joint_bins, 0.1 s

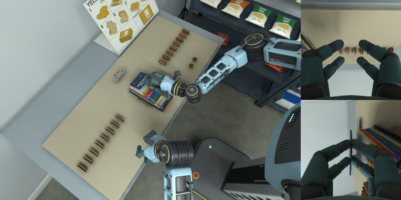R joints 60 22 -94 88 -18 -64 -78, 633 -31 942, 96 7 -26, -26 0 -97, 0, tips 19 -6 130, 19 8 130, -19 6 130, -19 -7 130. L joints 39 61 -43 130 50 -89 -36, 467 234 990, 45 0 -89, 1 100 1, 25, tips 19 21 131, 19 -20 131, -19 -20 131, -19 20 131. Torso joints 738. Base. Camera 386 323 1674, 23 -34 -91, -84 -54 -1

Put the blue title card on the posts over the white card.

128 128 128 128 128 128 128 2 128 126 128 128 130 128 128 130 128 128 126 128 128 128 128 128 128 128 128 199 128 137 128 128 119 128 128 119 128 128 137 128 128 128 128 128
